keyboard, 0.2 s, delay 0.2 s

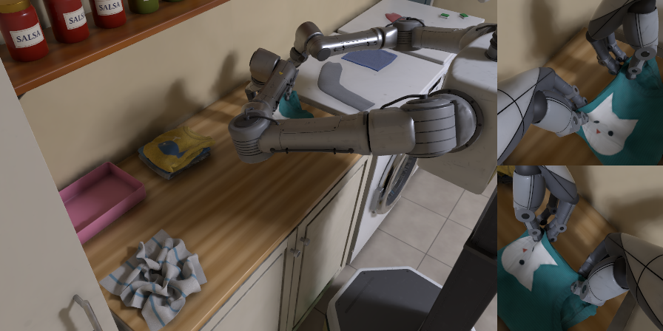R 129 835 1303, 18 96 -22, -92 24 31, 0, tips 18 46 133, 18 64 136, 6 62 135, -11 58 131. L 56 835 1219, 26 96 -13, 50 -24 -83, 0, tips 19 -53 132, 28 -64 137, 7 -63 136, -11 -55 132. Base. Camera 915, 0 67 75, 100 0 0

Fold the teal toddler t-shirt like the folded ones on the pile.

R> d3 r7 s3 l1 x1 L> d3 r7 s3 k1
